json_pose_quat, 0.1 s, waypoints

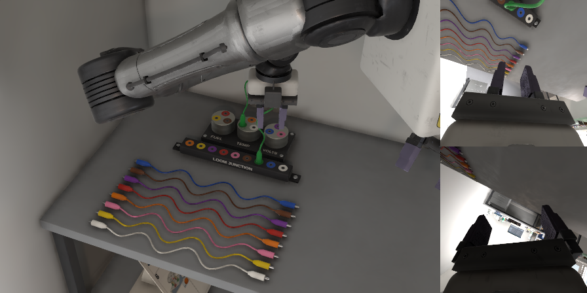R 126 -67 983, -36 61 -71, -31 -79 -52, 94. L 306 190 1047, -8 2 -100, -36 -93 1, 31. Base. Camera -582 568 1827, 71 -22 -66, -29 -96 0
{"right": {"position": [0.126, -0.067, 0.983], "rotation": [0.308, -0.919, 0.094, 0.226], "gripper": 0.094}, "left": {"position": [0.306, 0.190, 1.047], "rotation": [0.003, -0.982, 0.185, 0.040], "gripper": 0.031}, "base": [0.000, 0.000, 0.000]}

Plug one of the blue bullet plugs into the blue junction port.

{"right": {"position": [0.126, -0.067, 0.984], "rotation": [0.307, -0.920, 0.093, 0.223]}, "left": {"position": [0.279, 0.176, 1.021], "rotation": [-0.001, -0.991, 0.034, 0.130]}, "base": [0.000, 0.000, -0.001]}
